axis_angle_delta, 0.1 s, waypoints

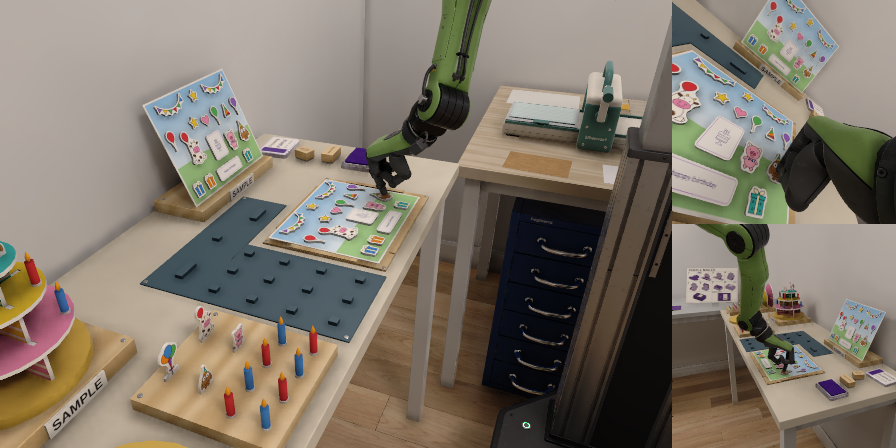R -21 -535 22, -14 -1 -99, -20 -98 4, 0, tips 21 44 80, 17 49 125, 6 43 75, -10 40 66. Base. Camera 917 -229 522, -79 -35 -51, -40 92 -1

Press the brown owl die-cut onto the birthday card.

position: 0.1 0.0 0.2; rotation: -0.95 0.29 0.15 0.8; thumb: 0.0 0.0 0.0; index: -0.1 0.2 0.1; middle: 0.0 0.0 0.0; ring: 0.0 0.0 0.0
base: 0.0 0.0 -0.1
